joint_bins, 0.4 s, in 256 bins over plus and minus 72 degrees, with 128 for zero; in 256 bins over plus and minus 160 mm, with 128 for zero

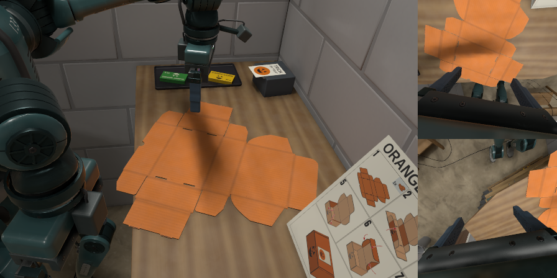R joints -21 127 30 116 -57 79 -141, 378 -295 274, 0 0 -100, 0 100 0, 110. L joints 100 33 -83 96 -80 102 -116, 463 129 257, 0 0 -100, 0 -100 0, 110. Torso joints 458. Base. Camera 552 -491 660, -8 75 -65, 99 14 4

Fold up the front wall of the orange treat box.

130 126 126 128 127 128 130 255 128 128 128 128 128 128 128 255 128 128 128 128
